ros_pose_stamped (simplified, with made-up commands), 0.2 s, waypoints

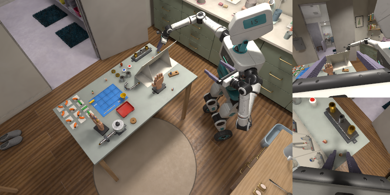R 569 -558 60, 40 -9 -91, -22 -98 0, 42. L 326 146 472, 38 -92 -11, -92 -38 -2, 128. Base. Camera 871 992 1526, -4 -56 -83, -98 18 -7
right_pose: {position: {x: 0.5689, y: -0.5577, z: 0.0604}, orientation: {x: 0.972, y: -0.108, z: 0.208, w: 0.023}}
right_gripper: {position: 0.0420}
left_pose: {position: {x: 0.3261, y: 0.1461, z: 0.4718}, orientation: {x: 0.616, y: -0.419, z: 0.557, w: 0.366}}
left_gripper: {position: 0.1280}
base: {forward: 0.0000, left: 0.0000, turn_left: 0.000}

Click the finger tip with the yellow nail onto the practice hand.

right_pose: {position: {x: 0.5684, y: -0.5587, z: 0.0404}, orientation: {x: 0.972, y: -0.113, z: 0.205, w: 0.023}}
right_gripper: {position: 0.0290}
left_pose: {position: {x: 0.3264, y: 0.1462, z: 0.4721}, orientation: {x: 0.616, y: -0.419, z: 0.557, w: 0.366}}
